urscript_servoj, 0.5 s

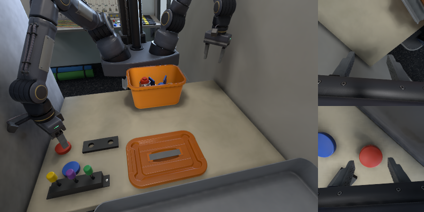R joints 14 53 -23 72 0 48 26, 529 -433 54, -1 0 -100, -79 -61 0, 66. L joints 13 10 3 118 -26 51 -48, 359 302 207, 0 0 -100, -81 -59 0, 65. Torso joints 526. Base. Camera 1025 -209 557, -72 25 -64, 32 95 1
servoj([0.2374, 0.9213, -0.3968, 1.2652, 0.0031, 0.8395, 0.4475]) # right
rq_move(101) # right
servoj([0.2308, 0.1687, 0.0493, 2.0630, -0.4524, 0.8971, -0.8412]) # left
rq_move(104) # left
set_torso([0.526])
set_base([0.000, 0.000, 0.0000])

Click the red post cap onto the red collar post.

servoj([0.2685, 0.9956, -0.3842, 1.2468, 0.0136, 0.7788, 0.4422]) # right
rq_move(88) # right
